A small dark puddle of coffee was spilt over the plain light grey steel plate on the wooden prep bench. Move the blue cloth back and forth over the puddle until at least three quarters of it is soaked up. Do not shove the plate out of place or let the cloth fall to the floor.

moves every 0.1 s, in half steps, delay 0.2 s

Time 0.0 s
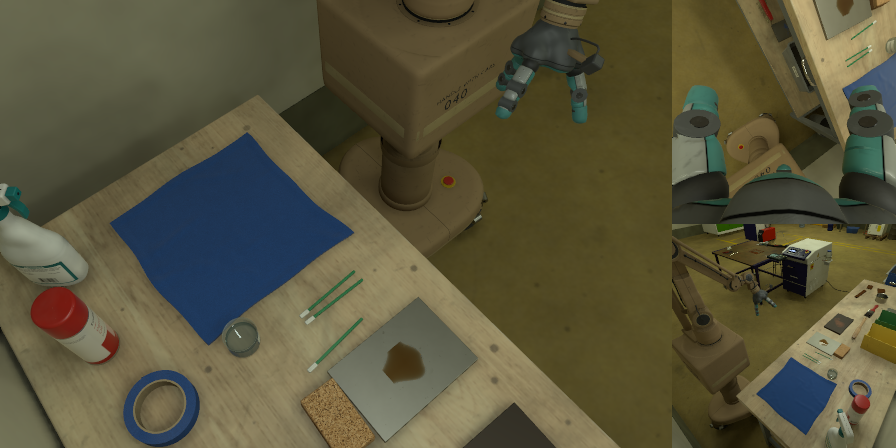C558 R569672410479587456405491529133t500420620i570540620m430540620e544566511

hold
R486502497t500504500i497498500m503498500
R464504493t500507500i494496500m506496500
R438508490502500502500t500510500i492495500m508495500
R415512485502500504500
R401514480500500504500t500506501i492495502m508495502
R395514480500500504500t500500499i501500499m499500499
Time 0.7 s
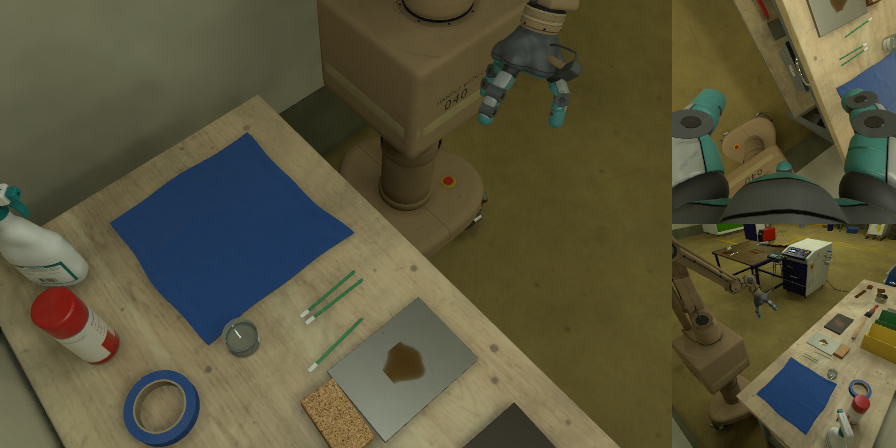C558 R557674408478587457405490529121t500429620i561535620m439535620e545566511

R393514482502500504500t500502499i499499499m501499499
R393514480502500506500t500505501i494497501m506497501
R393514480t500515502i481489501m519489501
R393514478500500506500t500500499i500500499m500500499
R393516480502500506500t500503500i496498500m504498500
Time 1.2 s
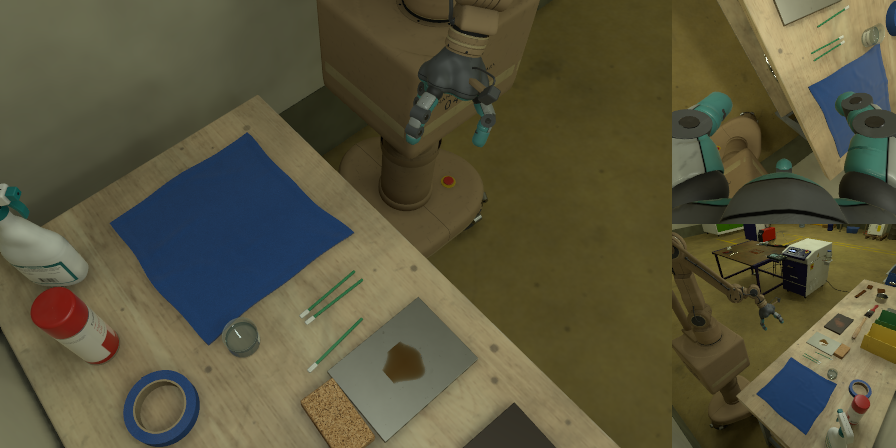C558 R528678402475587457405487528103t500437621i553531621m447531621e545566504

R393516480502500506500t500493498i509505498m491505498
R391514480
R391514478502500504500
R393514478502500506500t500498500
R393516478502500506500
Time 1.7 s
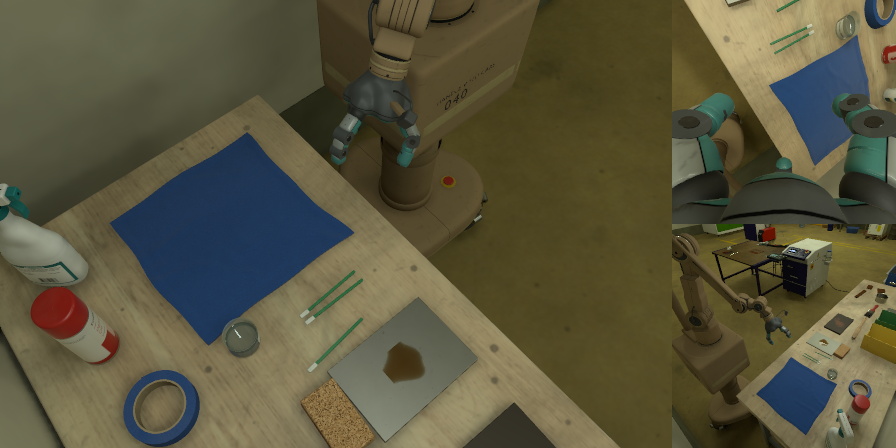C558 R498682397473587458405483527111t500433619i557533620m443533620e539568490

R393516480502500506500
R391514480
R391514480502500504500
R393516478502500506500
R395522478
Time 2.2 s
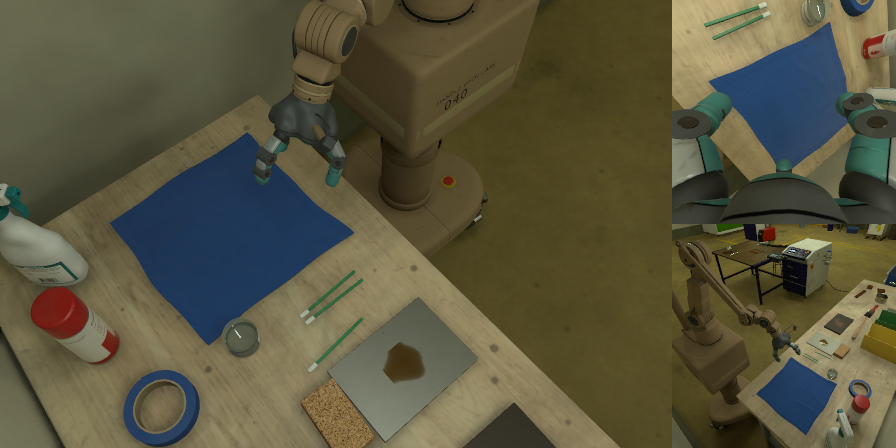C558 R469687391470586460406479527114t500433619i558534619m442534619e526573478

R399530480500500504500
R405546480502500504500
R415562481502500506500
R433576483
R452584488
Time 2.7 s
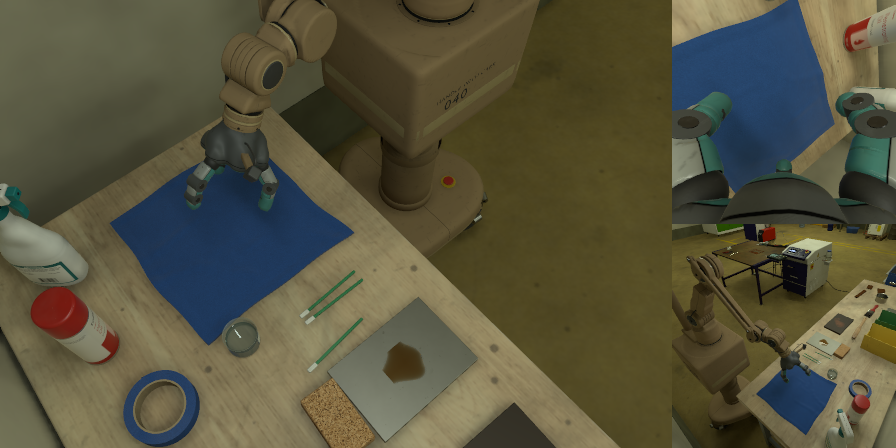C558 R442698386466585460407475526114t500433620i558534619m442534619e509585466

R472576491502500502500
R486560493
R496536498
R500514500
hold
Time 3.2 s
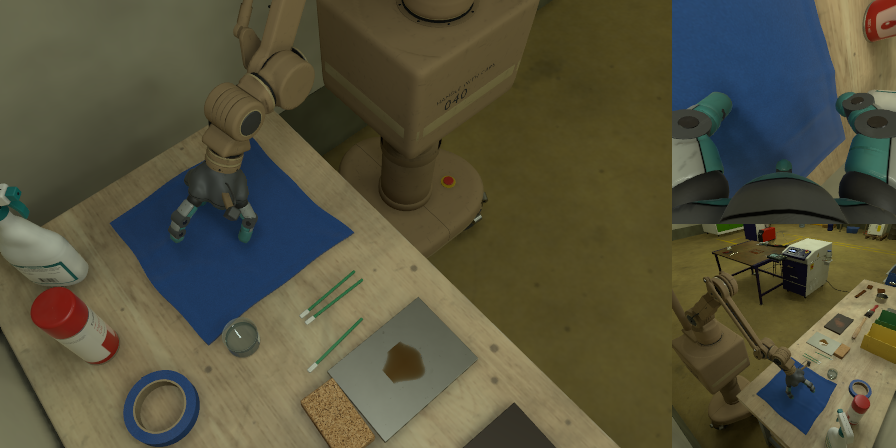C558 R435716383465585461407474526114t500433620i558534619m442534619e499598457

R500498500
hold
hold
hold
R500504500
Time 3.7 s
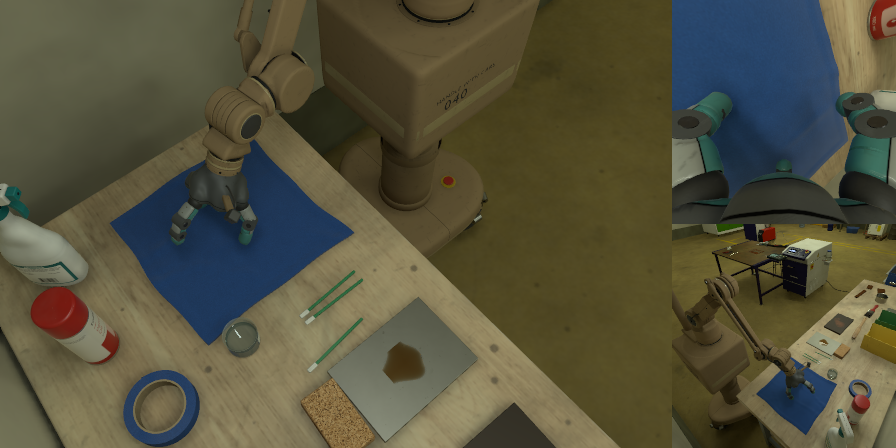C558 R434716384465585461407474526114t500433620i558534619m442534619e499598456

R500510500
R500512500
R500510500
R500510500
R500510500
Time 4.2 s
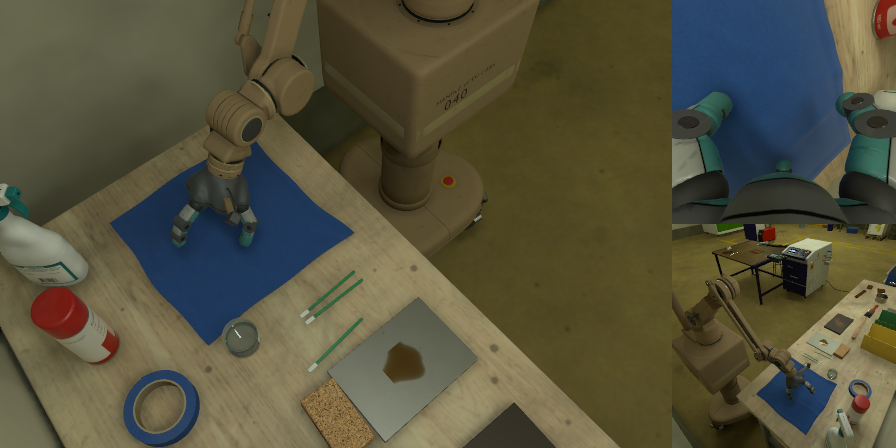C558 R434718383465585461407474526114t500433620i558534619m442534619e498600455

R502510502
R500500500
hold
hold
hold
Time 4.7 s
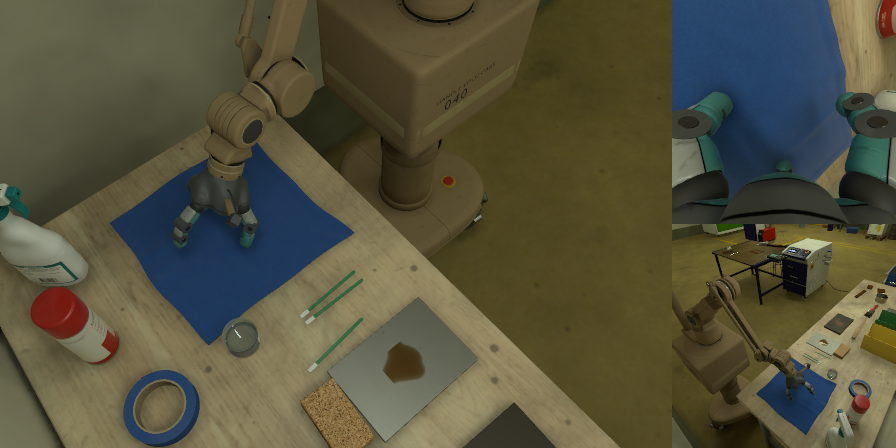C558 R434719383465585461407474526114t500433620i558534619m442534619e498600455

hold
hold
R500502500t500502500i498499500m502499500
R502504500t500505500i495497500m505497500
R502504502t500505500
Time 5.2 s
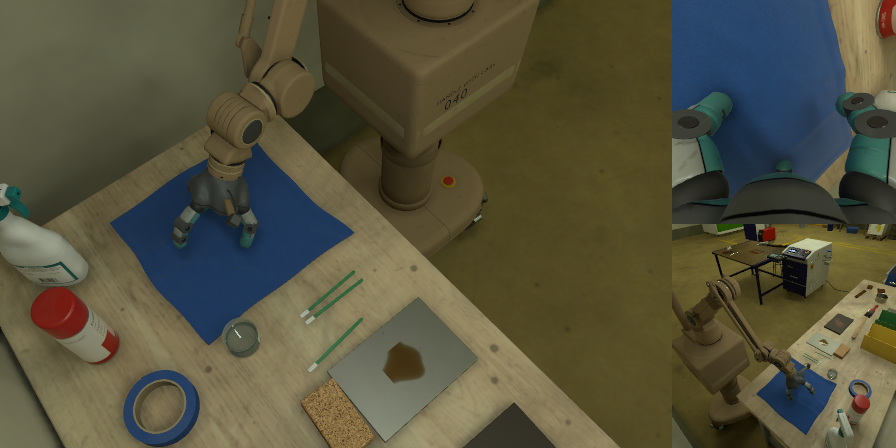C558 R435719384465585461407474526113t500433619i558533619m442533619e498600455

R502504502t500506500i495497500m505497500
R500504502t500506500i495497500m505497500
R500504502t500506500i495497500m505497500
R502504502t500506500i495497500m505497500
Rt500506500i495497500m506497500
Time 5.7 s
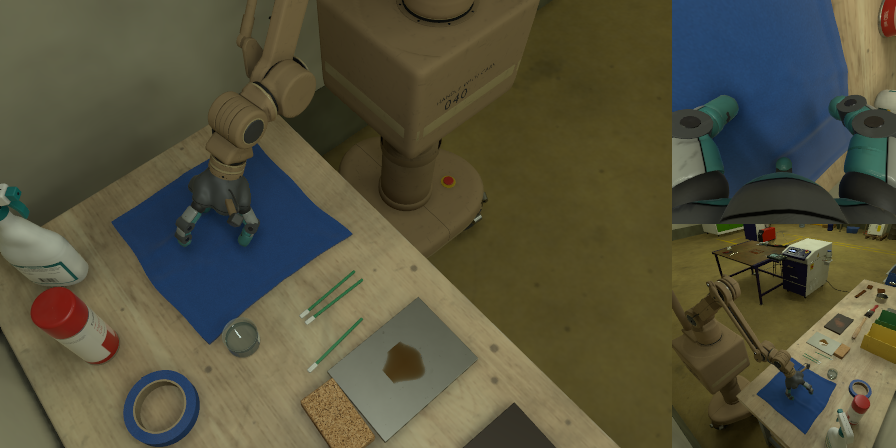C558 R435720384465585461407474526098t500440619i551529619m448530619e498600455

R502504500t500506500i495497500m505497501
Rt500505500i495497500m505497501
R500504502t500505500i496497500m505497500
R502504502t500505500i496498500m504497500
R502504502t500505500i496498500m504497500
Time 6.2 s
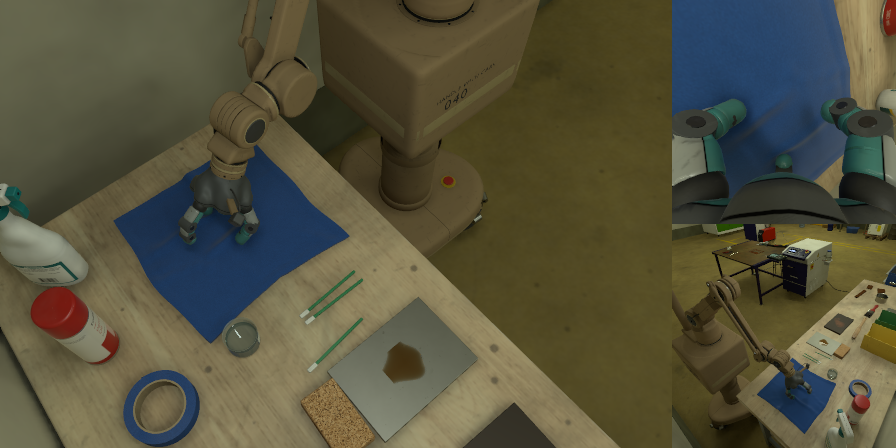C558 R435720385465585461407474526083t500448619i544525619m454526619e498600455

Rt500505500i496498500m504498500
R500504502t500504500i496498500m504498500
R502504502t500504500i496498500m504498500
R502504502t500504500i496498500m504498500
Rt500504500i496498500m504498500
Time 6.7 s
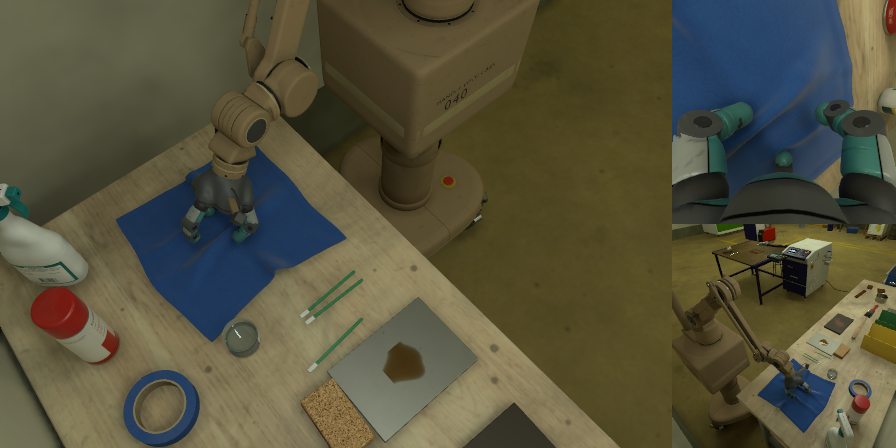C558 R436721385465585461407474526071t500455619i539523619m459523619e498600455

R502504502t500504500i496498500
Rt500504501i496498500m503498501
R502504502t500504501i496498500m503498501
Rt500504500i496498500m503498500
R502504500t500505500i496498500m504498500
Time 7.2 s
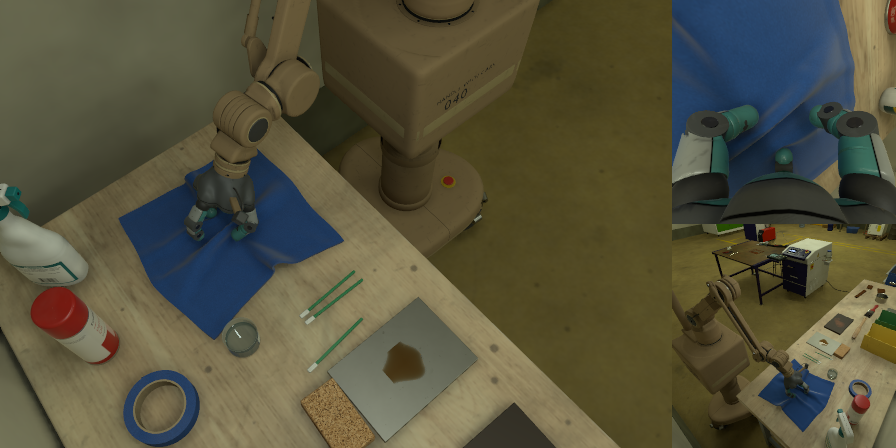C558 R437721386465585461407474526059t500461619i534520619m464521619e498600455

R502506500t500505500i496498500m504498500
R502504502i496498500
R500504502t500504500i496498500m503498500
R500504502t500504501i496498500m503498501
R502504502t500504501i496498500m503498501
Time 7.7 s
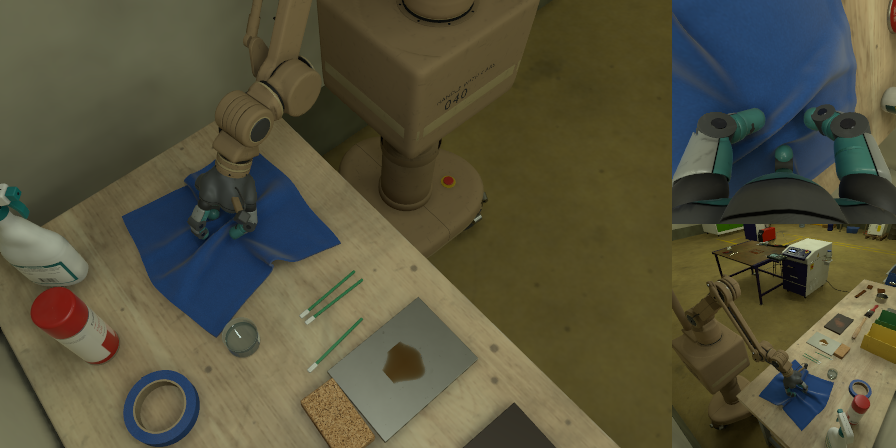C558 R437722386465585461407474526047t500468619i529517620m469518619e498601455

Rt500504501i496497500m503498501
R500504500t500505500i496497500m504498500
R500506502t500505500i495497500m504498500
R502506502t500505500i495497500m504498500
Rt500505500i495497500m503498501
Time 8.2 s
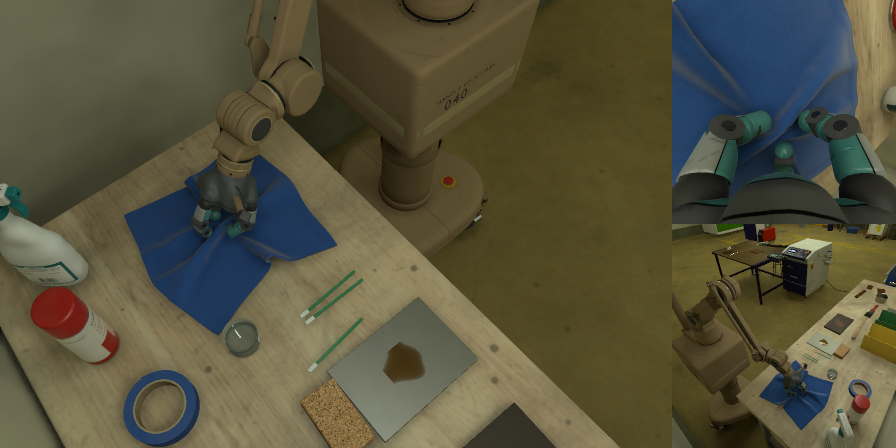C558 R437722387465585461407474526033t500476619i524514620m475514619e498601455

R502504502t500505500i494497501m503498500
Rt500505500i494496502m503498500
R502504502t500505500i493496501m503498501
Rt500505500
R502504500t500505500i495497498m504498503
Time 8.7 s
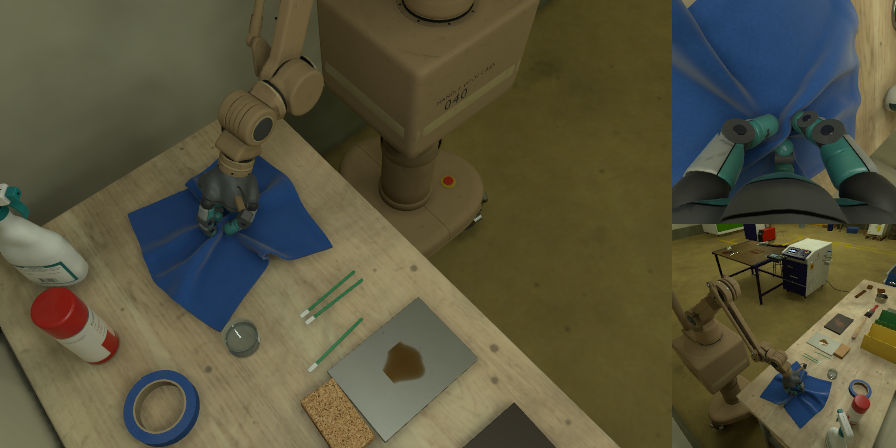C558 R438722387465585461407474526019t500483619i517510623m480511619e498601455

R502506500t500505500i496498498m504497503
Rt500505499m505497502
R500508500m500500501
Rt500502499m498501500
hold
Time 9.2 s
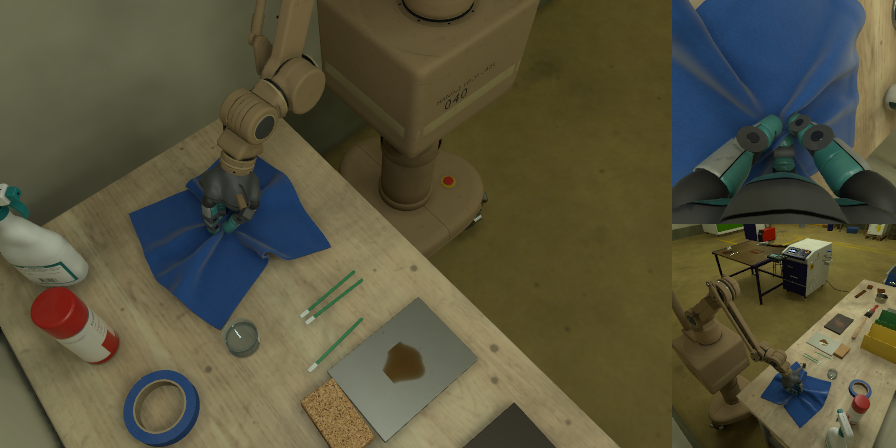C558 R438722388465585461407473526009t500486621i514508622m487508622e498600455

hold
Rt500508496i495497497m505497498
Rt500516490i484491488m517490489
Rt500523482i476486476m526485477
Rt500525480i474485474m527484473
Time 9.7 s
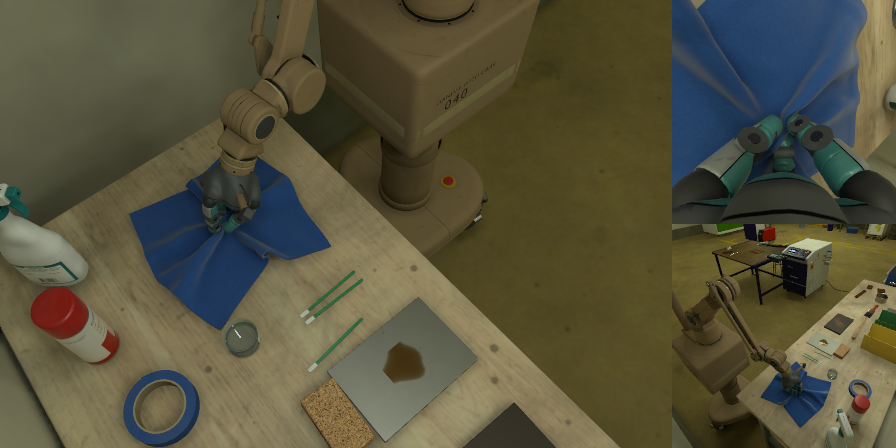C558 R439722388465585461407473526007t500487621i512507621m487507621e498600455

hold
hold
R498484496
R498458496
R500430500
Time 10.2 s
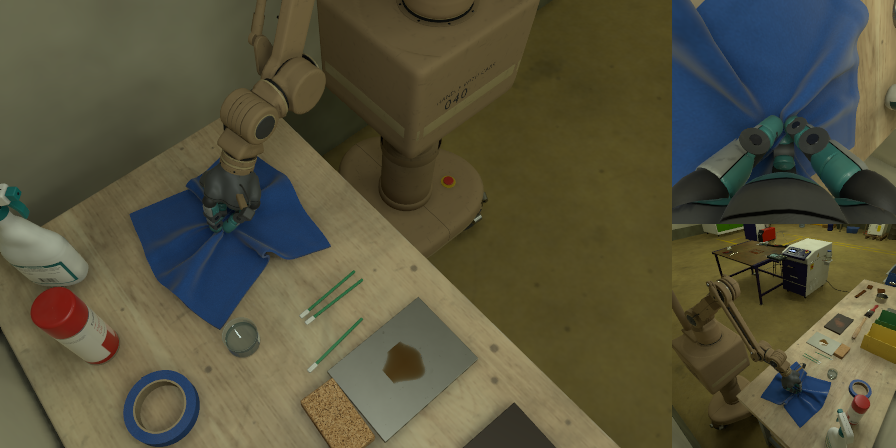C558 R438721388465585461407474526004t500487621i510506620m489506621e499599456

R500406502498498500500
R500394502
R500390502500496500500
R502390498500494500500
R506390496498492502500
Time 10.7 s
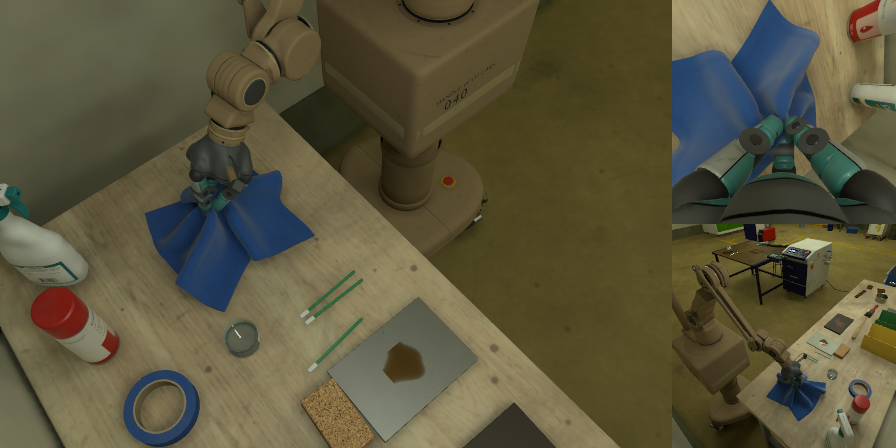C558 R438696388466586461406474524004t500487621i510506620m489506621e508584467

R519394487498490502500
R531400475498488500500
R548416460498488500500
R560436450498490502500
R562462448
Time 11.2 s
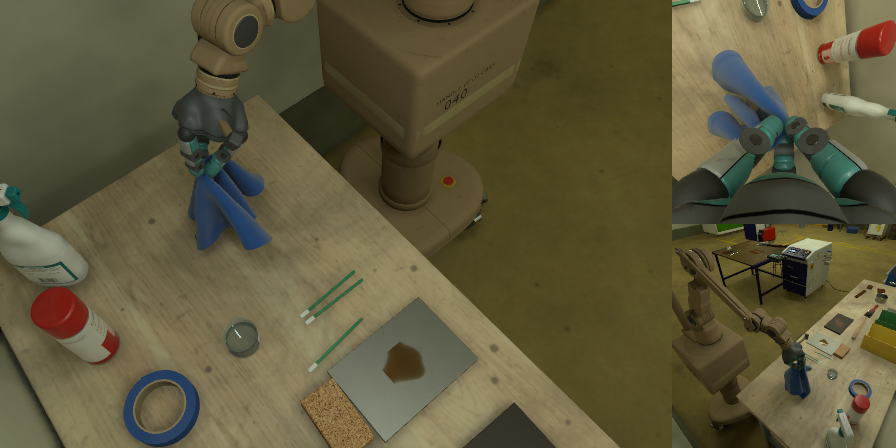C558 R445669383470585457405475516004t500487621i510506620m489506621e520575478

R552482456500496500500
R529494475
R510498492498498500500
hold
R500500502
